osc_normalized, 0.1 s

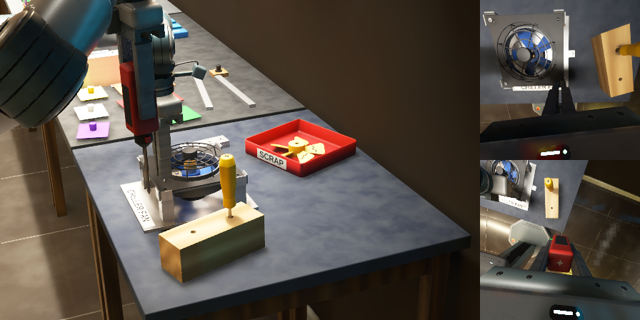R 367 -334 357, 1 0 -100, 17 -99 0, 42. L 456 -78 115, 0 0 -100, 12 -99 0, 7. Base. Camera 135 -1433 777, 30 85 -42, 94 -35 -3

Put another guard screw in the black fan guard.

[0.000, 0.000, 0.000, 0.000, 0.000, 0.000, 0.51, 0.000, 0.001, -0.010, 0.000, 0.000, 0.000, 1.00, 0.000, 0.000, 0.000]
